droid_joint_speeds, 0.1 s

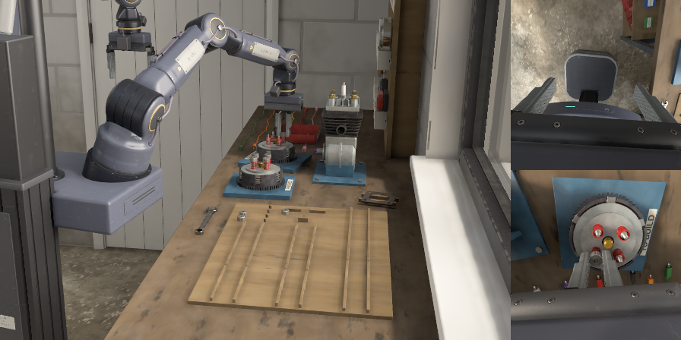R joints 0 64 -46 46 24 71 148, 629 -392 96, 0 0 -100, -7 100 0, 18. L joints -46 28 -6 93 -13 74 46, 377 -20 291, 0 0 -100, 0 -100 0, 110. Torso joints 532. Base. Camera -1390 -1011 668, 90 31 -31, 33 -94 0

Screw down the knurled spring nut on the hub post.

[0.01, -0.01, 0.00, 0.02, 0.03, 0.00, 0.19, 0.70, 0.00, 0.00, 0.00, 0.00, 0.00, 0.00, 0.00, 0.00, 0.000, 0.000, 0.000, 0.00]
